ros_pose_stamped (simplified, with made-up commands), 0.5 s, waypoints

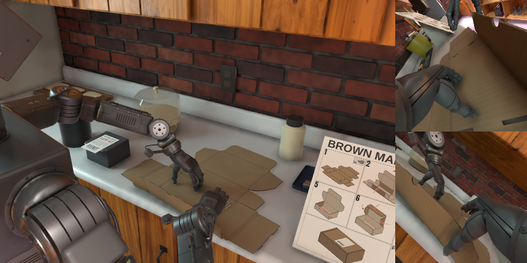R 479 -134 960, 45 25 -86, 81 28 51, 81, tips 13 -10 103, 17 86 105, 4 90 106, -10 90 102, -24 87 87. L 567 46 914, 1 -1 -100, -26 97 -1, 69, tips 12 1 105, 17 -79 106, 3 -81 105, -10 -81 102, -23 -81 89. Base. Camera -91 -614 1589, 65 60 -46, 68 -74 0
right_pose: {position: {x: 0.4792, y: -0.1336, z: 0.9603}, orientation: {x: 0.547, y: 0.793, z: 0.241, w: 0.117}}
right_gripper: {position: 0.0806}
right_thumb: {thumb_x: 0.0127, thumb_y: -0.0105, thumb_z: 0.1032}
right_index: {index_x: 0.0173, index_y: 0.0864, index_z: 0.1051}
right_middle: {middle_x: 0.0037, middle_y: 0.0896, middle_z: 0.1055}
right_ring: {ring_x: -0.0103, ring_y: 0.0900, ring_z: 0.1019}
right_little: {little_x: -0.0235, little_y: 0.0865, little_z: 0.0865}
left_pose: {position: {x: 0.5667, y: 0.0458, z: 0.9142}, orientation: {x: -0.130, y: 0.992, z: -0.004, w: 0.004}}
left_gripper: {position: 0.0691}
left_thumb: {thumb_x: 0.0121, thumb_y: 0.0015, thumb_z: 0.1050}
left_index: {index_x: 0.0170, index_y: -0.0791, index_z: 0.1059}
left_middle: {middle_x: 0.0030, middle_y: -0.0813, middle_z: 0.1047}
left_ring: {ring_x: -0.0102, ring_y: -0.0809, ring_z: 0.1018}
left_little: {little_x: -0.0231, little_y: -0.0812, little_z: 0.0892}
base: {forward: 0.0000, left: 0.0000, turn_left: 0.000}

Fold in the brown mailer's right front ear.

right_pose: {position: {x: 0.5398, y: -0.1487, z: 0.9616}, orientation: {x: 0.570, y: 0.787, z: 0.221, w: 0.080}}
right_thumb: {thumb_x: 0.0125, thumb_y: -0.0103, thumb_z: 0.1033}
right_index: {index_x: 0.0174, index_y: 0.0882, index_z: 0.1046}
right_middle: {middle_x: 0.0036, middle_y: 0.0897, middle_z: 0.1055}
right_little: {little_x: -0.0237, little_y: 0.0875, little_z: 0.0859}
left_pose: {position: {x: 0.5652, y: 0.0479, z: 0.9013}, orientation: {x: -0.128, y: 0.992, z: 0.000, w: 0.001}}
left_gripper: {position: 0.0536}
left_thumb: {thumb_x: 0.0130, thumb_y: -0.0143, thumb_z: 0.1060}
left_index: {index_x: 0.0171, index_y: -0.0707, index_z: 0.1068}
left_middle: {middle_x: 0.0039, middle_y: -0.0761, middle_z: 0.1055}
left_ring: {ring_x: -0.0102, ring_y: -0.0807, ring_z: 0.1018}
left_little: {little_x: -0.0232, little_y: -0.0812, little_z: 0.0892}
base: {forward: 0.0001, left: -0.0001, turn_left: 0.000}
